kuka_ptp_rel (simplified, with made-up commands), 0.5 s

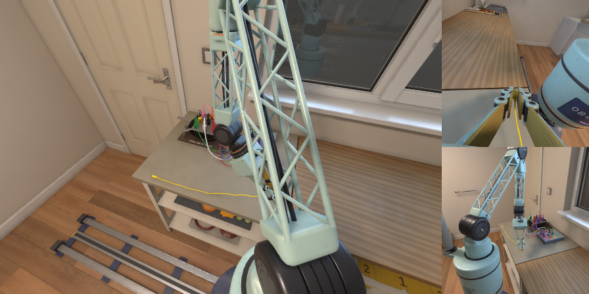R joints 17 44 143 -44 41 3, 249 -231 888, -68 -27 -69, -41 91 5, 11. Torso joints 128. Base. Camera 48 166 1560, 60 -38 -71, -54 -84 0

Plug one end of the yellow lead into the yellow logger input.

PTP_REL {A1 12.85, A2 -10.88, A3 -8.85, A4 16.22, A5 0.75, A6 -34.89}
GRIP(0.0)
